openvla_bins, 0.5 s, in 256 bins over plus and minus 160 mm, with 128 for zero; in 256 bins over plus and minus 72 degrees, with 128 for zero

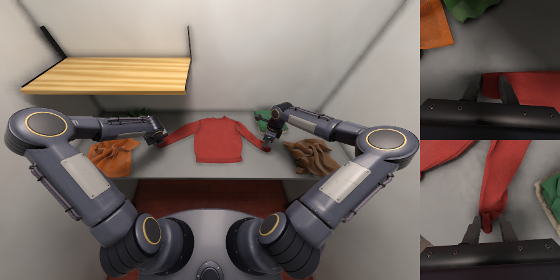R 309 15 775, 0 61 79, 50 -69 53, 33. L -300 5 797, -27 28 92, 78 -49 38, 35. Base. Head 0 52. Camera 1469, 0 -61 -79

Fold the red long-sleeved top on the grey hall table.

128 138 141 128 128 128 78 128 137 139 128 128 128 80 128 128 128 128 128
